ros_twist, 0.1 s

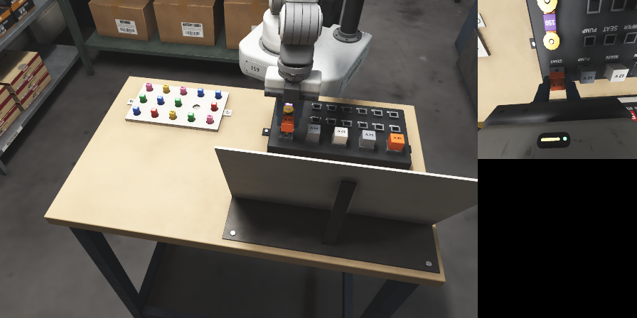R 436 197 102, 9 3 -100, -38 92 0, 27. Base. Camera 1002 433 679, -54 -36 -76, -53 85 -2

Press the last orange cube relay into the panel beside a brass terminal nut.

twist: {linear: {x: 0.005, y: 0.000, z: -0.012}, angular: {x: 0.00, y: 0.00, z: -0.05}}
gripper: {position: 0.000}
cmd_vel: {linear: {x: 0.000, y: 0.000}, angular: {z: 0.00}}
